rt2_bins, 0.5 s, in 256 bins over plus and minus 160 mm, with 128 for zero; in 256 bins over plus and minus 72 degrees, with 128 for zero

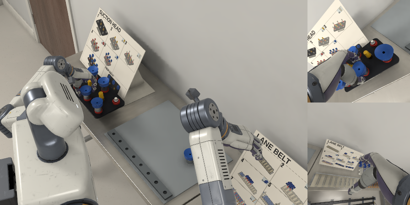R 500 -117 519, 0 0 -100, 100 0 0, 96, tips 15 -12 123, 21 106 124, 4 106 125, -13 107 122, -28 104 102. L 197 706 102, 0 0 -100, -95 -30 0, 44, tips 12 -16 125, 25 -75 126, 6 -75 126, -10 -43 56, -22 -42 50. Base. Camera 122 -775 1445, 18 69 -70, 96 -28 -3

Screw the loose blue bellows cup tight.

0 128 128 128 128 128 128 0 128 128 128 128 128 128 128 128 128 128 128 128 128 128 128 128 128 128 128 128 224 120 129 129 127 127 127 127 128 127 127 128 130 133 129 130 134 128 128 128
